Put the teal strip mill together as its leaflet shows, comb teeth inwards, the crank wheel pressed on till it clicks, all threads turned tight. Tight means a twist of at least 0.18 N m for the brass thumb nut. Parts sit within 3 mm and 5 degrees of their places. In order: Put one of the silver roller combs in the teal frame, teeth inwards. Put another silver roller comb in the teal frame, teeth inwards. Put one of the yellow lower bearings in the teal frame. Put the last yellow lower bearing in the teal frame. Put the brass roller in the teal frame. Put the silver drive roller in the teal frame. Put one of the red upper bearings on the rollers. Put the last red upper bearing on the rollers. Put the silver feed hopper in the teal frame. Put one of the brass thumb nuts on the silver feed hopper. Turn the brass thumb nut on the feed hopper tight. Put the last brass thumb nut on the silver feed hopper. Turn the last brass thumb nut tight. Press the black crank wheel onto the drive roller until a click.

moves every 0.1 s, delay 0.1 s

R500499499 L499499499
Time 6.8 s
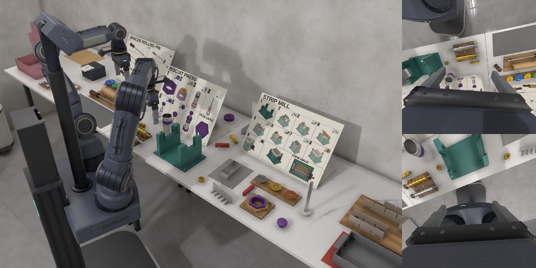C534 R446712600500600500552500414110e444645523 L408701666500600500448500585110e342648626

R499497499 L500497499
R499492499e500492500 L500491499e500492500
R499483499e500483500 L500483499e500483500
R500477499e500478499 L499477499e500478500
R500473498e500479499 L499473499e500479500
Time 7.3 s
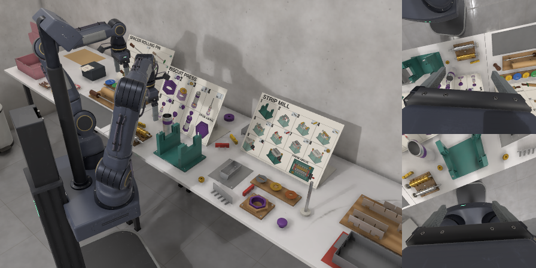C534 R446707600500600500552500414110e444642523 L408695667500600500448500585110e342644626

R499476499e500480499 L499476498e500480500
R499479499e500480500 L499479498e500480500
R499480499e500480500 L500480499e500480500
R500481499e500480500 L500480499e500480500
R500480499e500479500 L500479499e500479500
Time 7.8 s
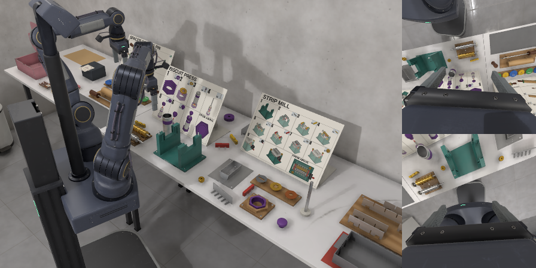C534 R446694600500600500552500414110e444630522 L408683666500600500448500585110e342633626

R499483499e500480500 L499483499e499480500
R499488499e500483501 L499489499e499483499
hold
hold
hold
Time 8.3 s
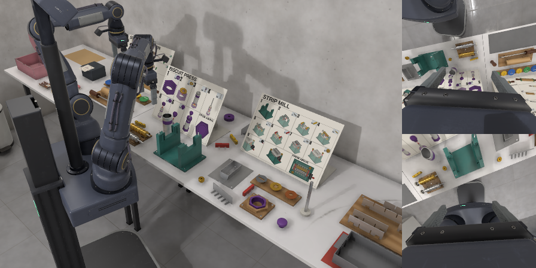C534 R446689600500600500552500414110e444621523 L408677666500600500448500585110e342624626

hold
hold
B501499503
B504497513
B508494527
R501500499 B512491541
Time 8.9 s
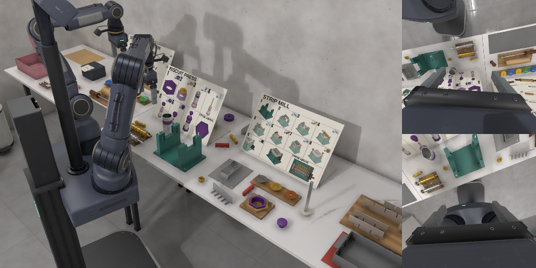C534 R446689601500600500552500415110e445622523 L408677667500600500447500585110e342624625

B515489553
B518487562
B520486569
B520486570
B521485571
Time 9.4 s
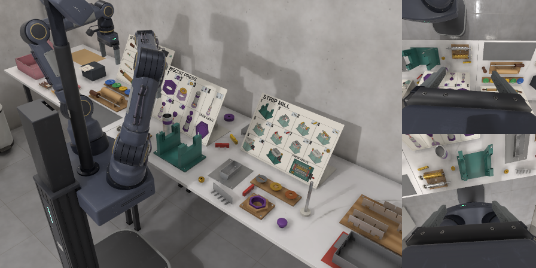C534 R447689613500600500569500428110e461622537 L395677669500600500430500572110e339624615

B519486566
B516488557
B513490547
B510493533
B506496518
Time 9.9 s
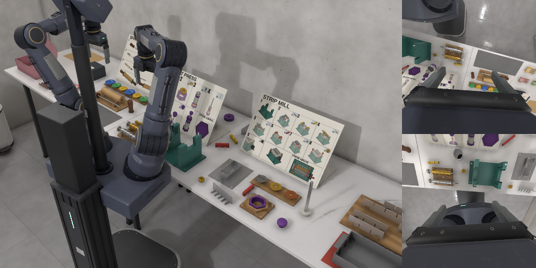C534 R444689627500600500584500446110e476622556 L381677669500600500416500554110e339624603

hold
hold
hold
hold
hold
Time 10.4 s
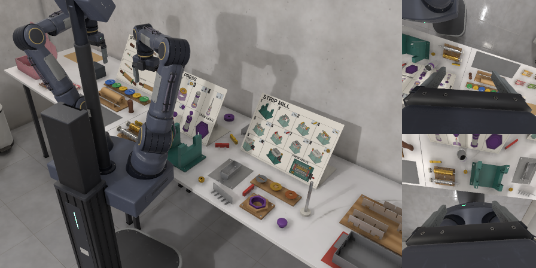C534 R443689629500600500586500449110e478622559 L379677669500600500414500551110e340624602

R506500501500500500492 L503505500500503500489
R513501503501501500468 L506512501500507500460
R523502508502501499500 L511523503500513500460
R534504512502502499460 L515533506500518500460
R544505516502502498460 L519542508500523500460
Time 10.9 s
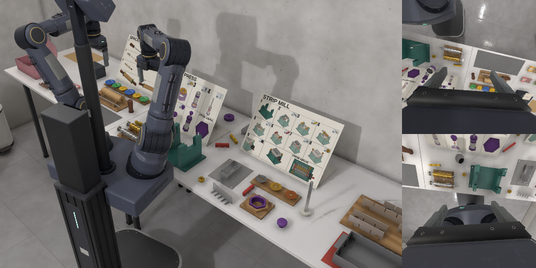C534 R449689631500600501586500448098e479622558 L382683670500600500420500560096e341624604

R548505518503502498460 L522546509501526500460
R551505519503503498460 L523549510501527500460
R552506519503503498470 L523549510501527500460
R551506519503503498500 L522549509500528499470
R550505519503503498500 L522549509500528499500
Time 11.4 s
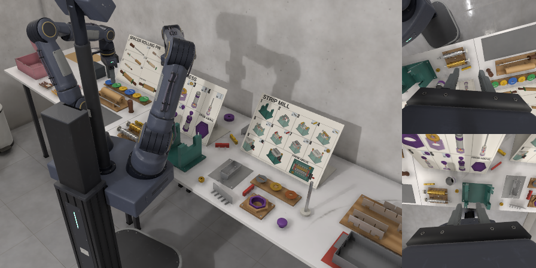C534 R476693641504600505583500444026e483623561 L394709676499600500457500590039e348624618

R550505518503502497500 L522549510501527500500
R552505519504502497500 L523549510501527500500
R551506518503503498500 L522548510501527499500
R551506519503503498500 L522549510501527499500
R549505519503503498500 L522548510501527500500
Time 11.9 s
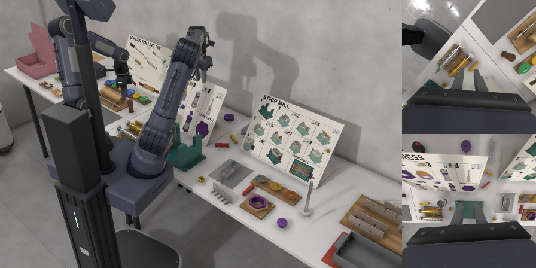C534 R505696652508599510580500440024e489627569 L406737681500600500509500600023e361629640

R551505519503503497500 L523550510500527500500
R551506519503502497500 L521547509500524499500
R550505519503502497500 L516543508501521499500
R550505518503503498500 L511535505501515500500
R550505518503503498500 L507525503501508500500
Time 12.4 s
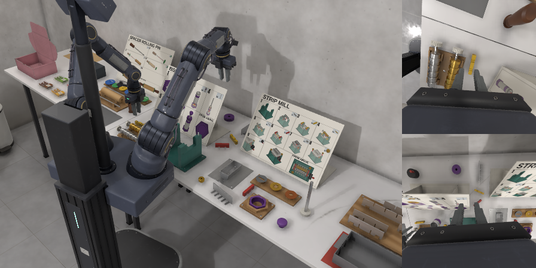C534 R533699662512598514577500436024e497635581 L418763687500600500554500584023e374644661

R551506519503503497500 L503515501
R547507518503502497500 L500507500500501500500
R540512515503502497500
R530519511502502498500 L500500499
R519527507502501499500
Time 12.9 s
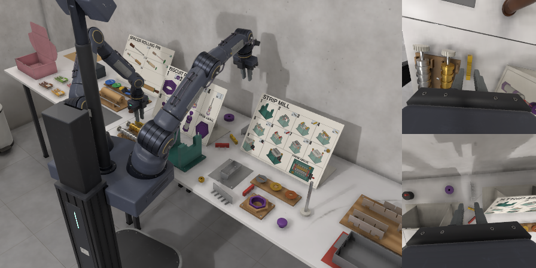C534 R559704672517597518574500433024e506653596 L419771688499600500560501580023e378650665

R510534504
R503538501
R499540499
R499540499
R499541499
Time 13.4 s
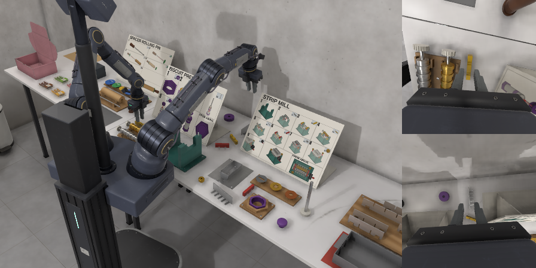C534 R565721675517597519573500432024e511660598 L420771688499600500560501580023e378650665

R499542499
R499542499
R499541499
R499541499
R499538499
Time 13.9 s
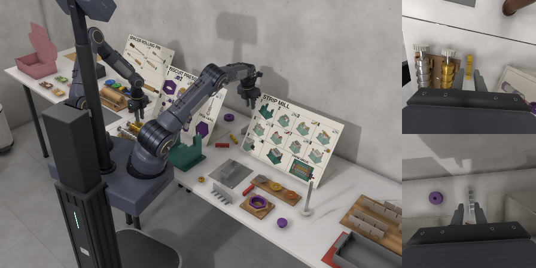C534 R565747675518597519573500432024e513667600 L420771688499600500560501580023e378650665

R499535499
R499529499
R499522499
R500513499
R500507498
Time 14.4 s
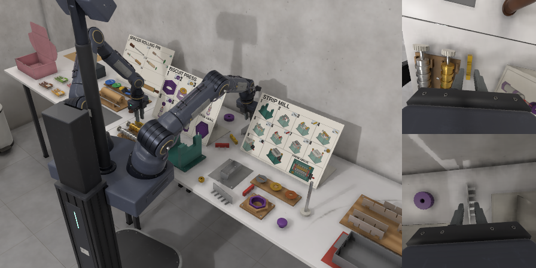C534 R565765675518596520573500432024e515675603 L420771688499600500560501580023e378650665

hold
R499500499
hold
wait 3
R498498499 L499499499
hold
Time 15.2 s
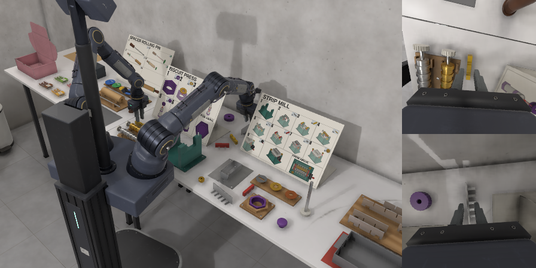C534 R565767675518596520573500432024e516677604 L420771688499600500560501580023e378650665

R499498499
L499499499
hold
hold
R499502500
R498505500
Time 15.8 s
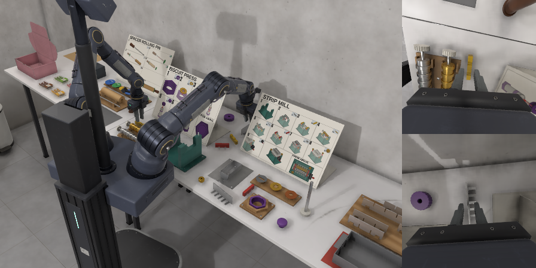C534 R565767675518596520573500432024e516676603 L419771687499600500560501580023e378650665

R498510500
R499513500
R499514500
R499512499500500499500
R499508499
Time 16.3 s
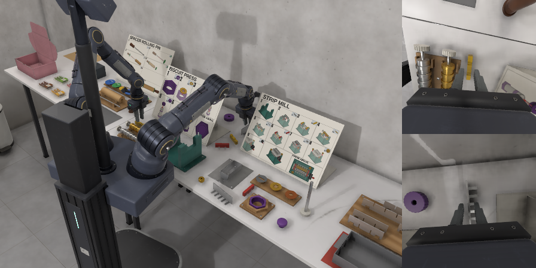C534 R564774675518596519573500432024e516680605 L419771687499600500560501580023e378650665

R499505500
hold
R499500499
R499499499500500500476
hold
hold
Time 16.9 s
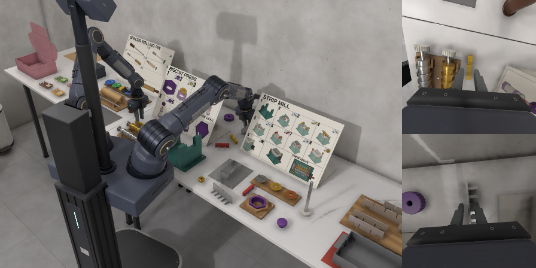C534 R564776675518596519573500432024e516682606 L419771687499600500560501580023e378650665

hold
hold
hold
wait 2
R499495499
R499491499
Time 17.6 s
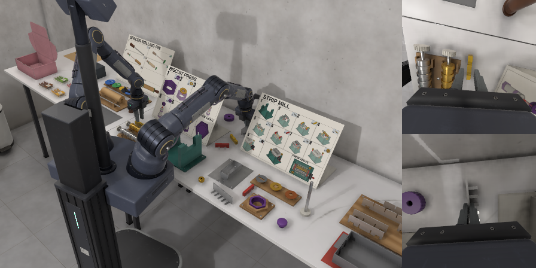C534 R564776675518596519573500432003e516682606 L419771687499600500560501580023e378650665

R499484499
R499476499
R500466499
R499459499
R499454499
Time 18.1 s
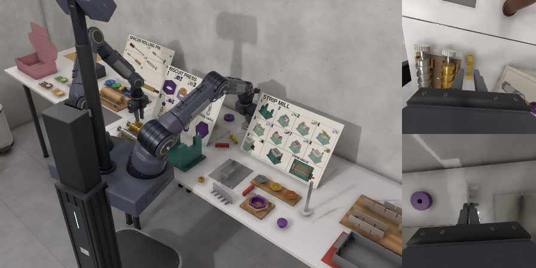C534 R564765675519596519573500432003e515675604 L419771687499600500560501580023e378650665

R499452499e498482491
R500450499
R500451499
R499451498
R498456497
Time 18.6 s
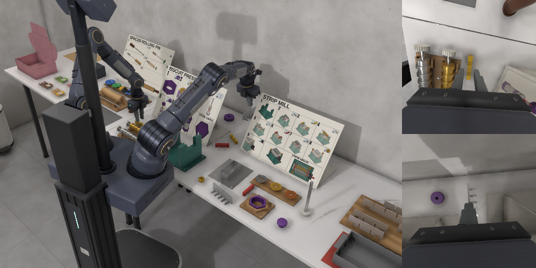C534 R564739675518596519573500432000e512663599 L419771687499600500560501580023e378650665

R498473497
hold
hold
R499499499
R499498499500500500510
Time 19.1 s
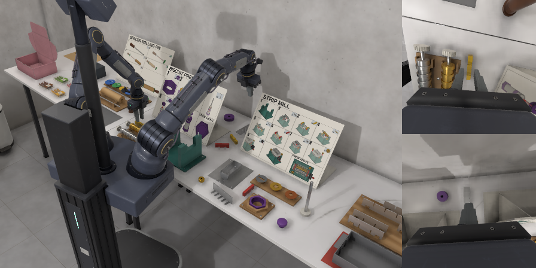C534 R564728674518596519573500432000e511660598 L419771687499600500560501580023e378650665

R499502498500500500506
R498508498500501501510
R497517496499502502500
R495528494497503502518
R495536493497504503500
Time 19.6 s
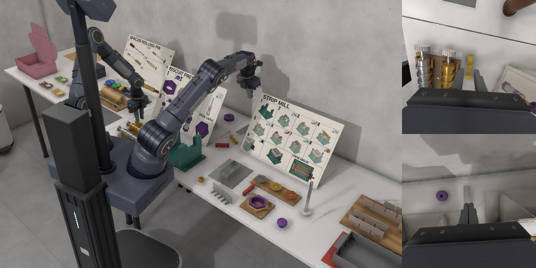C534 R563731674517597518572500431002e511660598 L419771687499600500560501580023e378650665

R494541493497504503520
R495541494497504503500
R495537496498503502500
R497534497
R498530498
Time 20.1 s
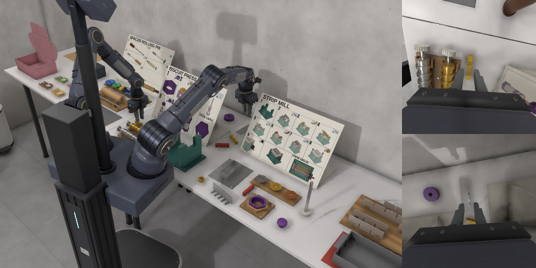C534 R561753671513598512567500426022e513669602 L419771687499600500560501580023e378650665

R499527498500500500500
R499525498
R500518499
R500511499
R500505500
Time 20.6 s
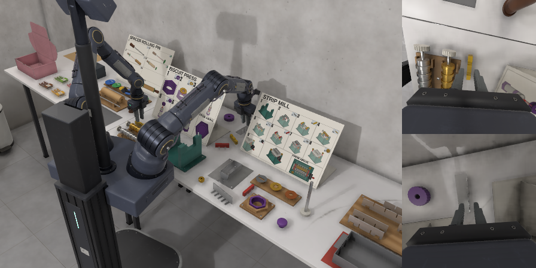C534 R560768671513599511567500426022e515676604 L419771687499600500560501580023e378650665

hold
R499499499
hold
hold
hold
